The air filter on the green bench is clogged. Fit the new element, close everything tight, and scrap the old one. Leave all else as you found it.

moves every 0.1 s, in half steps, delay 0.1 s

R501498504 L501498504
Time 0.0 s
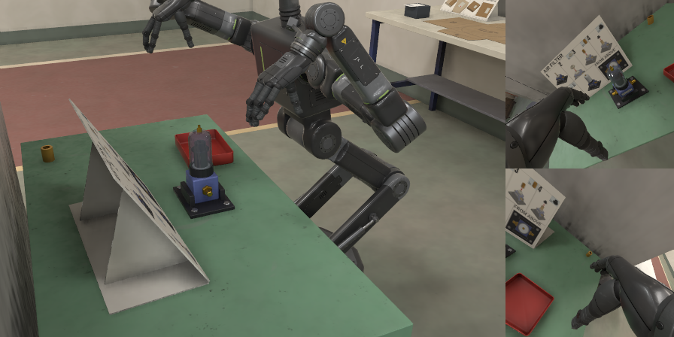C527 R447588616500600500410500457096t515488623i521606624m504606625r487607622l472604602e435570692 L515602524500600500590500543096t515512623i521394624m504394625r487393622l472396602e586613533

B500502501
B500509502
B501518504
B501528507
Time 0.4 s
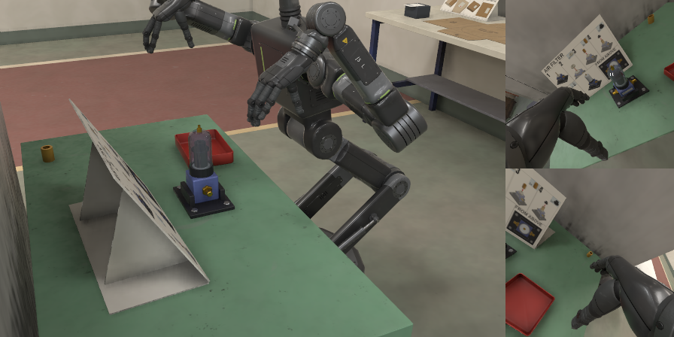C527 R447588615500600500410500456096t515488623i521606624m504606625r487607622l472604602e435570690 L516602523501600500590500544096t515512623i521394624m504394625r487393622l472396602e587614532

B501536510
B501544512
L504498499 B501549513
B501554514
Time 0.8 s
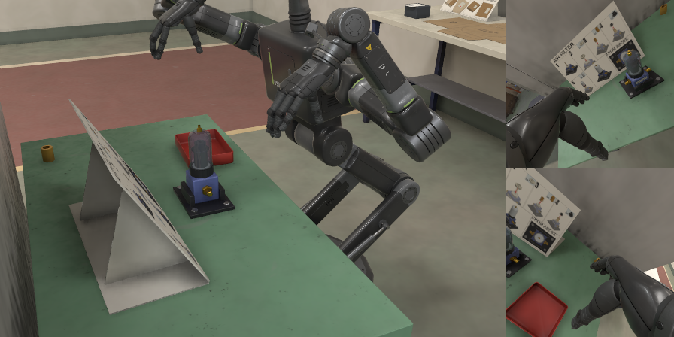C527 R456588597500600500411500454096t515488623i521606624m504606625r487607622l472604602e440570674 L527602507500600500589500546096t515512623i521394624m504394625r487393622l472396602e596614521

B501559515
B502562516
B502563516
B501563516
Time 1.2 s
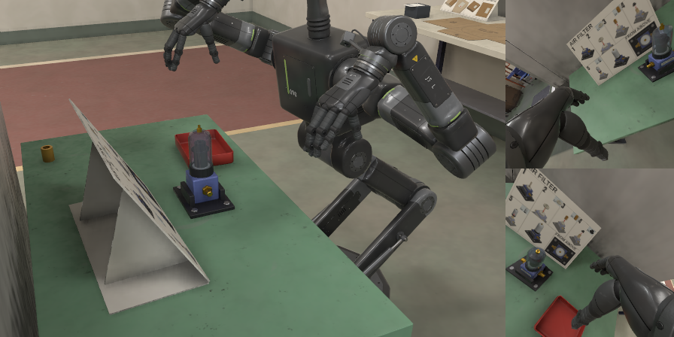C527 R469588571500600500414500450096t515488623i521606624m504606625r487607622l472604602e450570648 L545602484500600500587500550096t515512623i521394624m504394625r487393622l472396602e612614502

B501561516
B501558515
L500496504 B501553514
B501548512
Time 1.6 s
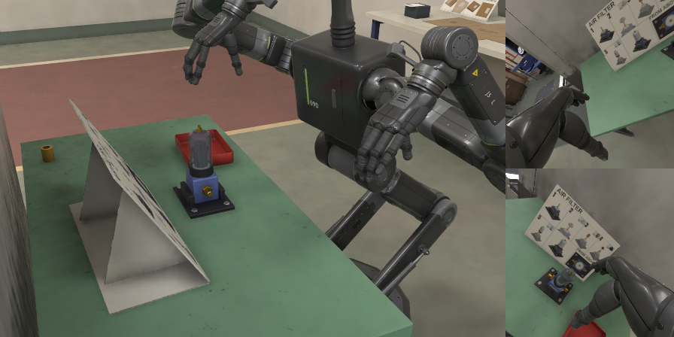C527 R484588545500600500416500446096t515488623i521606624m504606625r487607622l472604602e461570622 L563602461500600500584500554096t515512623i521394624m504394625r487393622l472396602e630613482

B502541510
B501533508
B501524507
B500514504
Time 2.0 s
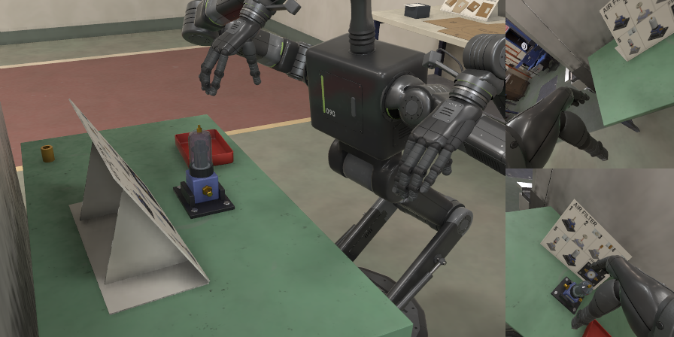C527 R494588528500600501417500444096t515488623i521606624m504606625r487607622l472604602e470570603 L575603447500600500583500556096t515512623i521394624m504394625r487393622l472396602e643613469

hold
hold
hold
hold
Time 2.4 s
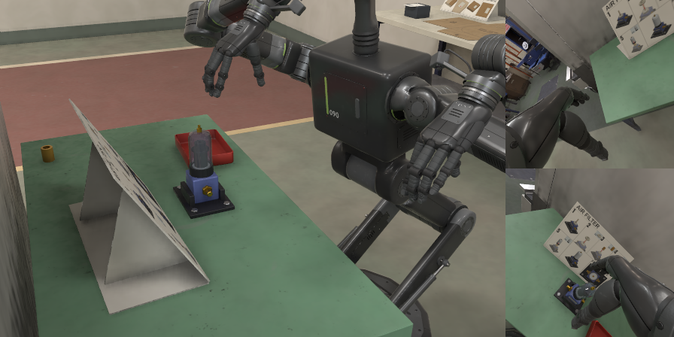C527 R495588527500600500418500443096t515488623i521606624m504606625r487607622l472604602e472570600 L577602446500600500582500557096t515512623i521394624m504394625r487393622l472396602e646613466

hold
R502498499
R500498504r500498500
Ri501500500m501500500r500475500l501490505
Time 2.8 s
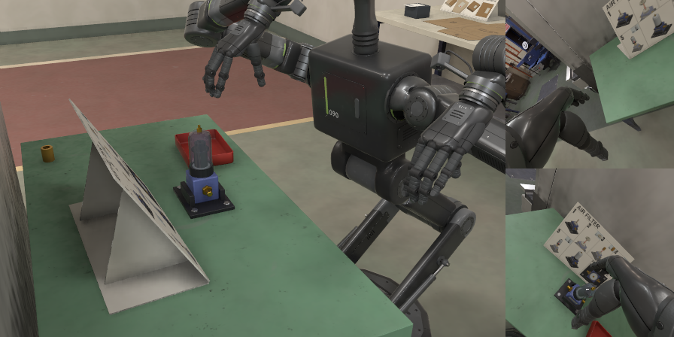C527 R496588526500600500418500443096t515488623i521606624m504606625r487607622l472604602e472570599 L577602446500600500582500557096t515512623i521394624m504394625r487393622l472396602e646613466

Ri502500500m502500500r501445484l504460505
Rr502440459l507438484
Ri502500500r502461446l506448457
Rl503475456
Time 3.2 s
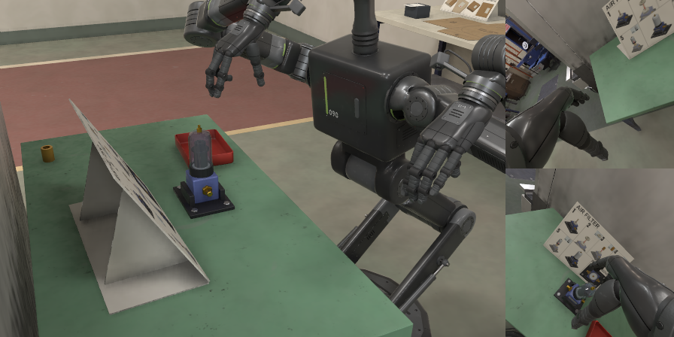C527 R495588527500600500418500443096t515488623i523605624m506606625r489545594l477551599e472570600 L577602446500600500582500557096t515512623i521394624m504394625r487393622l472396602e646613466

Rl500497472
Rl500500493 L500496504
R497500503500506500500t500503501i500494501m500497500l501500496 Lt500497501i500503501m500503500r500503500l500502501
R489506506500530500500t500509501i500488501m500491500l501500498e515468505 Lt500492501i500508501m500509500r500509500l500506503
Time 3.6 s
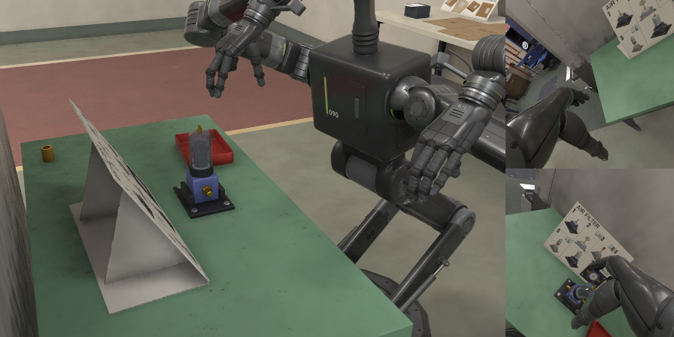C527 R495588527500600500418500443096t515488623i524605624m506606625r490540567l478538562e472570600 L577602446500600500582500557096t515512623i521394624m504394625r487393622l472396602e646613466

R480512510500556500500t500511501i500493501m500488500e531436510 L501496502t500488501i500511501m500512500r500512500l500508504
R473516512500572500500t500506500i500495500m500490500e543422512 Lt500488500i500512500m500512500r500512500
R471516513500578500500t500504500i500497500e549426501 Lt500489500i500511500m500512500r500512500l501504502
R468518512500580500500t500504501i500497500m500499500r500500499e554434491 Lt500488500i500511500m500512500r500512500l501507503
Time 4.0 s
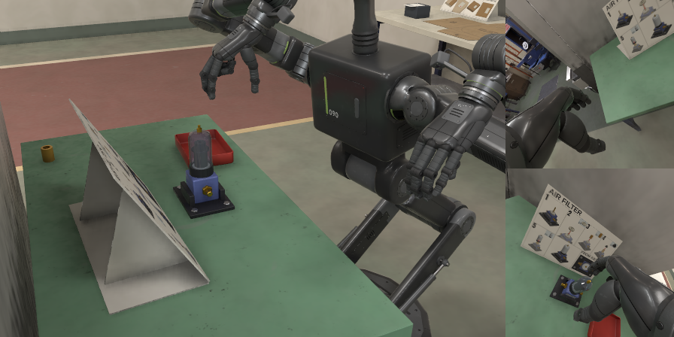C527 R491591528500600501403501476082t515498624i524595626m506594625r490540567l479539560e476561601 L577602446500600500582500557076t515499624i521408625m504407625r488407622l472404606e646613466

R468516512499582503500t500513501i500494500m500495500r500500497l500500498e560438482 L499496503t500497500i500501500m500501500r500506500l500509503
R468518512501580502500t500503500i500499500m500499500r500500499l500500499e562446477 Lt500488500i500504500m500501500r500505500l500510502
R471518513500580500500t500507500i500497500m500496500r500501499l500501499e564454470 Lt500498500m500503500l500501500
R468518512500580500500t500495499i500502500m501502500r500500501l500500501e560466465 Lt500496500i500504500r500504500l500501500
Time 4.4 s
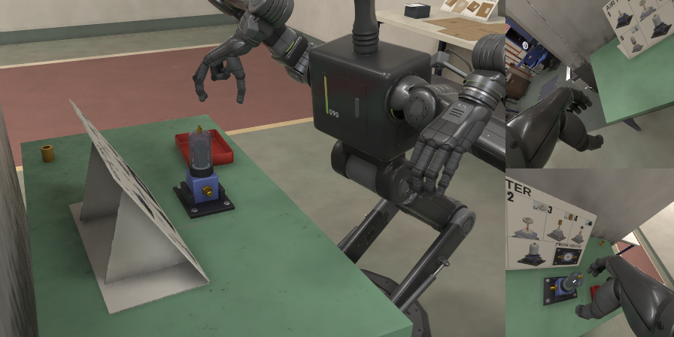C527 R485595530500600501404500530070t515506625i524590626m506591625r490540565l478539559e487549599 L577602446500600500582500557059t515488625i521415626m504413625r488416622l472414609e646613466

R468518512500580500500e549484458 Li500504500m500505500r500502500l500503500
R468518512500580500500m500502500r500500501e528506453 Lt500492500i500504500m500501500
R468518512500580500500e517518453 Lt501481497i500509499m500504499
R469520514501580502500e523514453 Lt500497500i500502500m500502500
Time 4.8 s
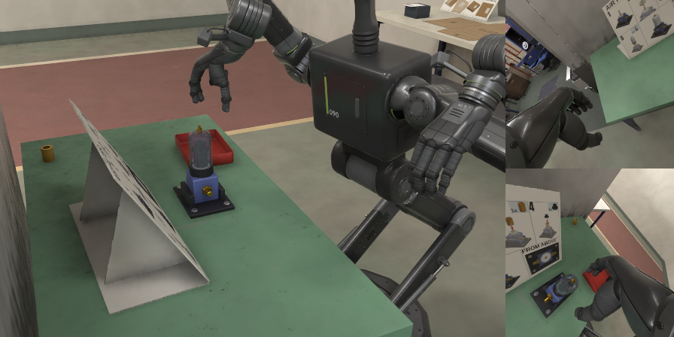C527 R479598531501600500433500575075t515502624i524592626m506592625r490540566l478539560e496545592 L577602446500600500582500557049t515484625i521420626m504418625r488419622l472417609e646613466

R471522513501580502500e537508450 Lt500507500i500498500m500501500
R474522512500580500500e546508445 Lt499512501
R476528511500574500500e537518446
R481540507500556500500e506528464
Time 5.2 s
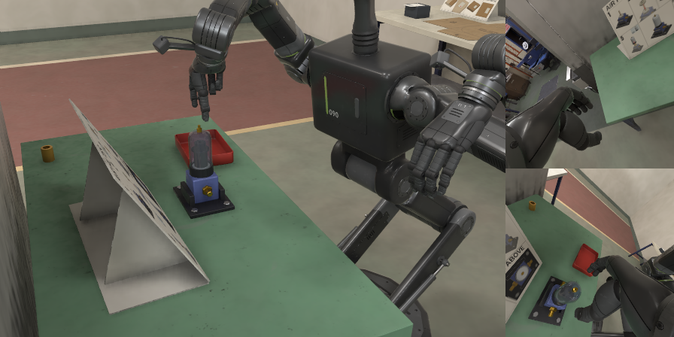C527 R474602533500600500474500597075t515502624i524592626m506592625r490540566l478539560e501547583 L577602446500600500582500557049t515484624i521420625m504420625r488419622l472417609e646613466

R486554507500538500500e469536486
R492564507500530500500e449540502
R498568505500528500500t500505500i500498500m500497500e449544502
R501562504500524500500t500506500i500496500m500495500e456542502
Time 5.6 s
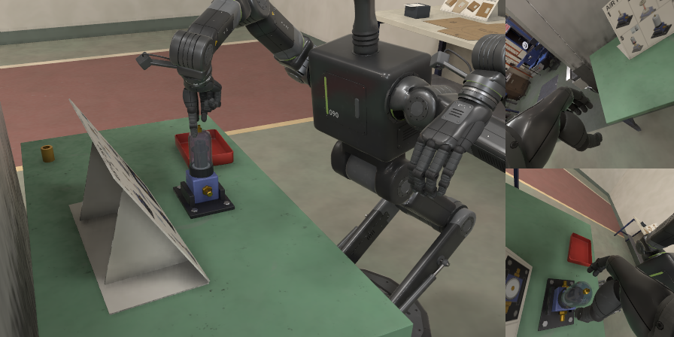C527 R471614534500600501508499600075t515502624i524592626m506592625r490540566l478539560e498553579 L577602446500600500582500557052t515487624i521420625m504420625r488419622l472417609e646613466

R501552502498520501500e461538504
R501530504i500496500m500496500
R501512504t500504500i500499500m500498500
R501498504500500500500t500509500i500497500m500496500r500500498l501501498
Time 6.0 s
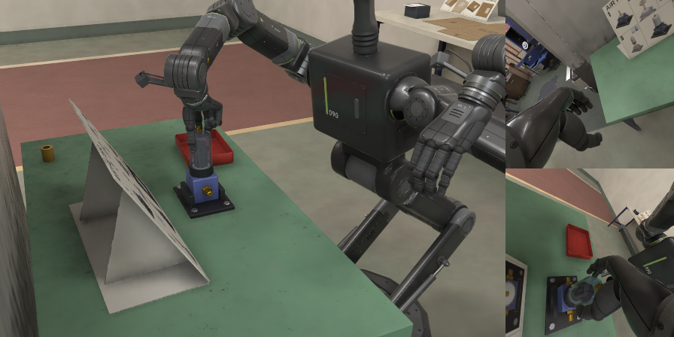C527 R471623534500600500520500598064t515508624i524587626m506587625r490540566l478539560e491560580 L577602446500600500582500557052t515487624i521420625m504420625r488419622l472417609e646613466

Rt500502500i500499500m500499500r501500500l501500500
Rt500497500r500500501
Rt500495500
L500496504
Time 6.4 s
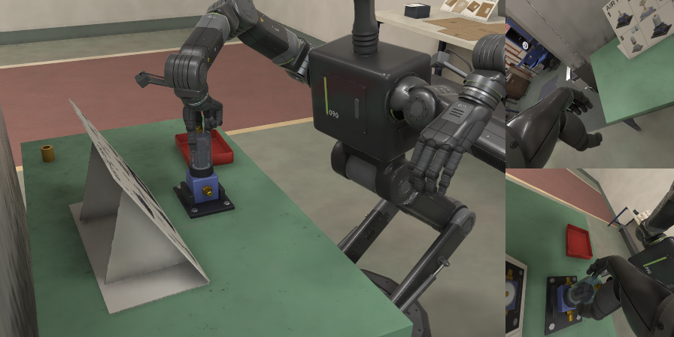C527 R471623534500600500520500598061t515510624i524586626m506585625r490540566l479539559e491560580 L577602446500600500582500557052t515487624i521420625m504420625r488419622l472417609e646613466

R500496506t500499500 L500494506
hold
hold
hold
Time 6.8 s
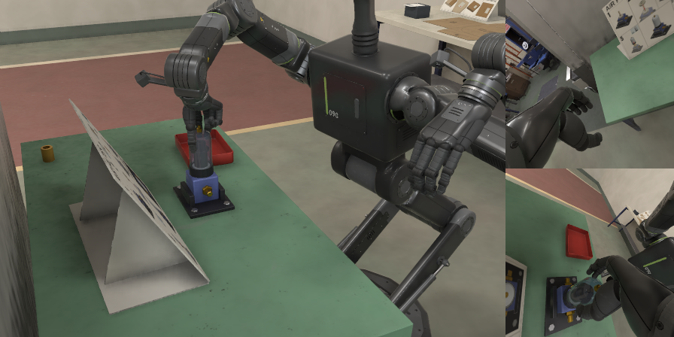C527 R471622534500600500520500598063t515507624i524586626m506585625r490540566l479539560e491560580 L577602446500600500582500557052t515487624i521420625m504420625r488419622l472417609e646612466

R504498500t500502500i500498500m500499500
R507498497t500506500m500497500r500500499e499506496
Rt500503500i500499500m500498500r500501500e497508497
Rt500507500i500494500m500493500r500501500
R501498504t500510500i500489500m500490500r500500501 L500498504
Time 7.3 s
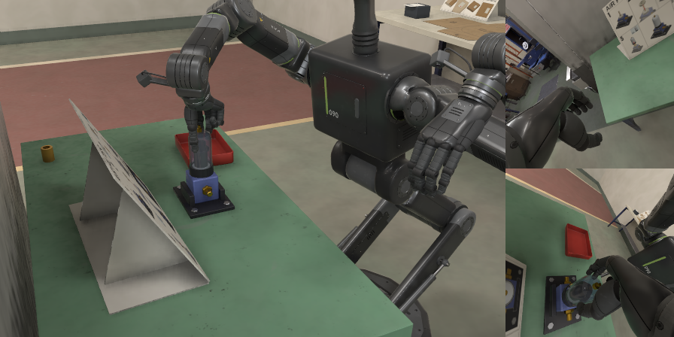C527 R472622534500600500520500598057t515511624i524584626m506583625r490540566l479539560e490560580 L577602446500600500582500557052t515487624i521420625m504420625r488419622l472417609e646612466

Ri500497499m500496499r500500499l500500499
Rt501520497i499495499m500494498r500500497l500500498
Rt502532492i499490498m500489496l501500497
Rt502532492i499489499m500488497r500500497
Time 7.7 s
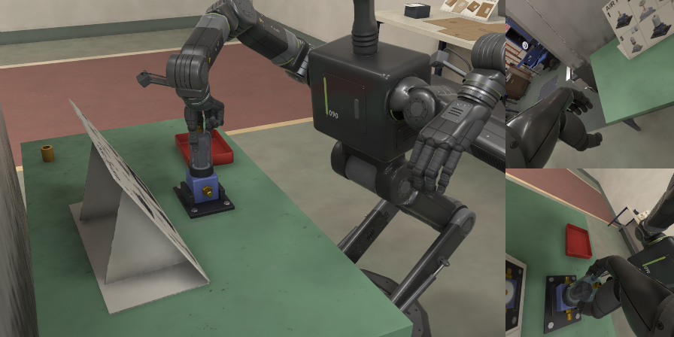C527 R472622533500600500520500598049t515514625i524578625m506578625r490540565l479539559e490560580 L577602446500600500582500557052t515487624i521420625m504420625r488419622l472417609e646612466

R500498506500498500500t502534491i499484498m500483496r500500497l501501497
R500496506500484500500e496502501
R500498506500470500500r500500497l500500498e489504506
R500498506500460500500t501533491i499486497m500485496r500500497l500500498e486504509
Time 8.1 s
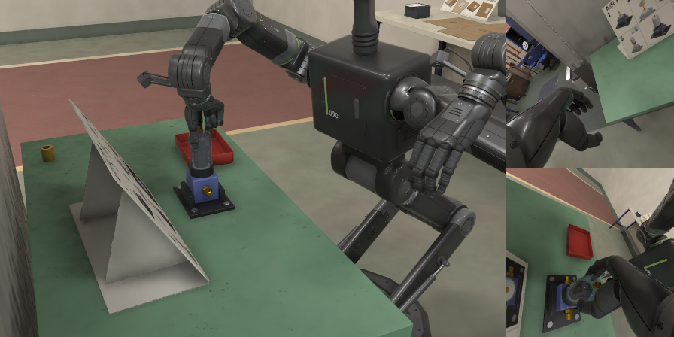C527 R472622533500600500514500599047t518515625i524577625m506577625r490540561l479540555e490560580 L577602446500600500582500557052t515487624i521420625m504420625r488419622l472417609e646612466

R500498504500458500500t497531492i499487498m500487496l500500498e486504514
R498498505500456500500t495530493i499488498m501489497r500501497l500501498e485504512
R498498505500450500500t496522496i499491499m501492498
R498498505500426500500t498507499i500497499m501497499r500500501l500500501
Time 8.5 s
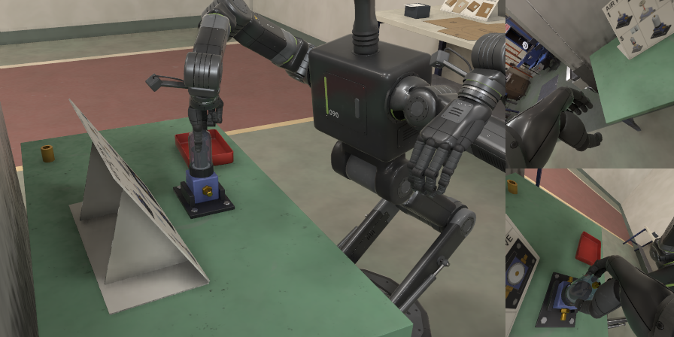C527 R472622533500600500487500599047t520515625i523577625m505576625r490541558l479540553e487561583 L577602446500600500582500557052t515487624i521420625m504420625r488419622l472417609e646612466

R498498505500396500500t501500500i501500500m501500500
R500498504500378500500i501500500m501500500
R500498504500374500500t495504500r500500507l500499506e485466569
R501498502500374500500t494510499i499498500m501498500r500500506
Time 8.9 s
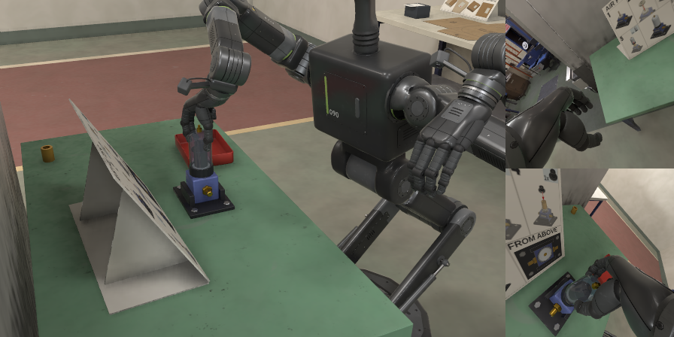C527 R472622534500600500428500570050t522512625i524578625m506577625r490540560l478540554e485557591 L577602446500600500582500557052t515487624i521420625m504420625r488419622l472417609e646612466

R501496502500374500500t494516498i499494500m500494499r500501502l501500502
R501496504498376501500t498522496i499491499m500491498r500500497l501501497
R502498506498374501500t499520497l501501497e457514608
R502498506498374501500t499518497i499492498r500500497l500500498
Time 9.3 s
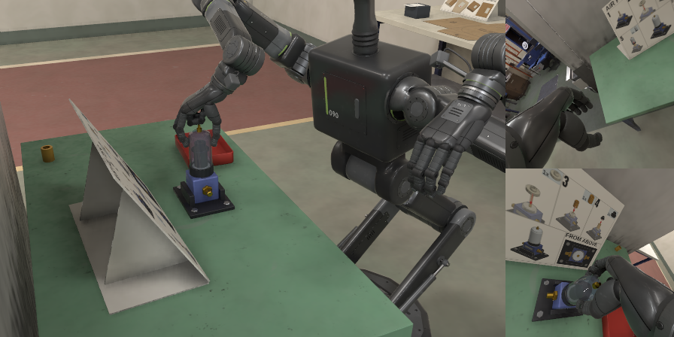C527 R472622533500600500400500494048t518515625i524578626m506577626r490541562l479540556e479554607 L577602446500600500582500557052t515487624i521420625m504420625r488419622l472417609e646612466

R500498506500376500500t499512498i499495499m500494498l500500499
R500498506499382498500t499504500i500498500m500498500r500501500l501500500
R500496504499388498500t500499500i500499500m500499500r500500502l500500501e465560579
R500496504497416499500t499498500i500500501m500501500
